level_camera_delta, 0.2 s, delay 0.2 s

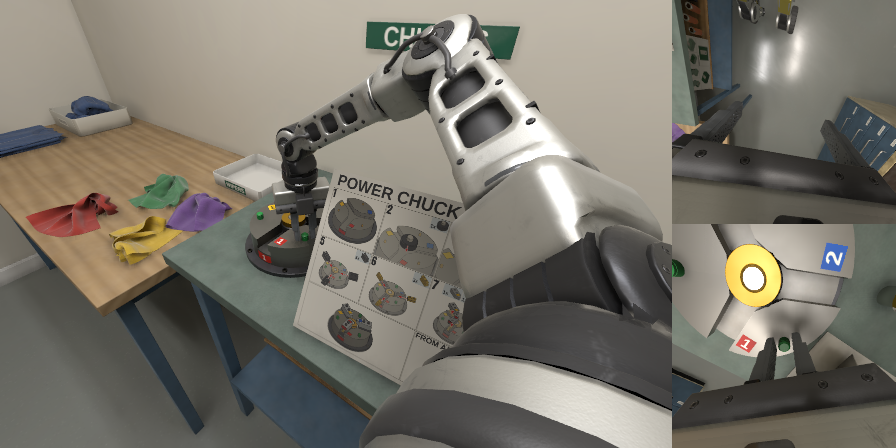R -69 411 540, 0 100 0, 97 0 26, 23. L -366 50 -45, 0 100 0, -61 0 -80, 110. Base. Head -53 36. Camera 1357, 0 58 81, 100 0 0

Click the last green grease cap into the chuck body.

R500483499 L500500500 E500500
